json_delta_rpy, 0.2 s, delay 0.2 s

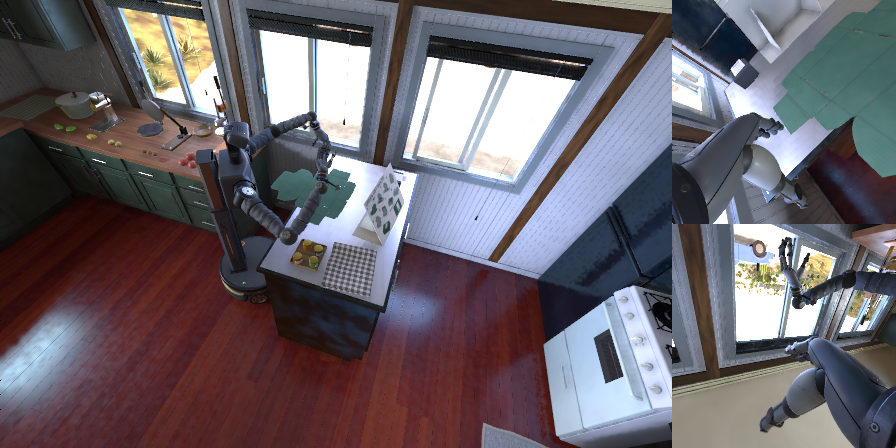R 566 -145 401, 47 34 81, -13 94 -32, 96, tips 15 -12 123, 21 106 124, 4 106 125, -13 107 122, -28 104 102. L 597 263 149, -9 9 -99, -69 71 12, 96, tips 15 12 123, 21 -106 124, 4 -106 125, -13 -107 122, -28 -104 102. Base. Camera 194 -1512 1327, 20 65 -73, 97 -25 4

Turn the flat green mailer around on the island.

{"right": {"position": {"x": 21.3, "y": 23.0, "z": -41.2}, "rotation": {"roll": 14.4, "pitch": 26.6, "yaw": 10.9}}}
